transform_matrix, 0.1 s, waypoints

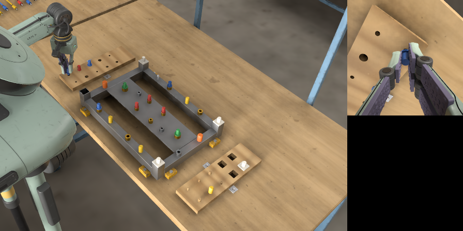R 554 356 53, 0 0 -100, -48 88 0, 9. Base. Camera -139 -736 1146, 54 42 -73, 67 -74 6
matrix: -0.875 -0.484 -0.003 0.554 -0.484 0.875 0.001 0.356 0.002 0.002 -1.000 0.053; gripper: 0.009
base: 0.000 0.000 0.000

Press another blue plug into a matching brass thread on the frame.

matrix: -0.879 -0.476 0.000 0.550 -0.476 0.879 0.001 0.331 -0.001 0.001 -1.000 0.102; gripper: 0.000
